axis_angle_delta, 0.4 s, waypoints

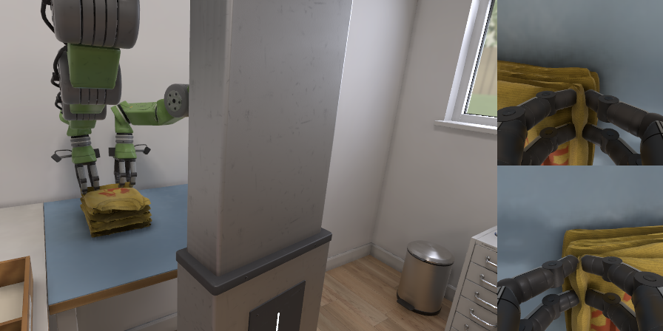R 608 -21 886, -17 9 -98, -98 8 18, 0, tips 18 -8 143, 18 8 143, -18 10 143, -18 -8 143. L 620 94 885, -18 -5 -98, 98 -10 -17, 3, tips 18 9 144, 18 -10 144, -18 -10 144, -18 9 143. Base. Camera -467 356 1282, 72 -64 -27, -65 -76 7

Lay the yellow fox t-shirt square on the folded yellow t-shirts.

right position: 0.3 0.0 0.2; rotation: -0.06 -1.00 0.00 3.1; thumb: 0.0 0.4 -0.2; index: 0.0 -0.7 -0.3; middle: 0.0 -0.9 -0.4; ring: 0.0 0.8 -0.3
left position: 0.1 0.2 0.2; rotation: -0.05 -1.00 0.00 2.7; gripper: 0.0; thumb: 0.0 -0.5 -0.2; index: 0.0 1.0 -0.4; middle: 0.0 0.9 -0.4; ring: 0.0 -0.9 -0.4
base: 0.0 0.1 0.0
